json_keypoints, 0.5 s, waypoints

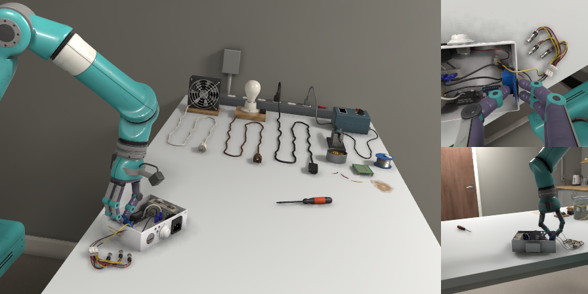R 115 -329 59, -13 6 -99, -86 48 14, 11, tips 0 -13 122, 10 12 123, -10 12 123. Camera -838 -581 573, 94 7 -34, 11 -99 11
{"arm": {"points": [130.7, -336.2, 178.0, 128.9, -336.1, 57.0, 102.0, -321.1, 61.4], "thumb": [0.0, -13.2, 122.0], "index": [9.7, 12.4, 123.3], "middle": [-9.7, 12.2, 122.9]}}

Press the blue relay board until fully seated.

{"arm": {"points": [135.1, -340.9, 191.7, 133.8, -339.9, 70.8, 106.9, -325.2, 75.1], "thumb": [0.0, -12.6, 122.2], "index": [9.7, 12.5, 123.2], "middle": [-9.7, 11.8, 123.3]}}
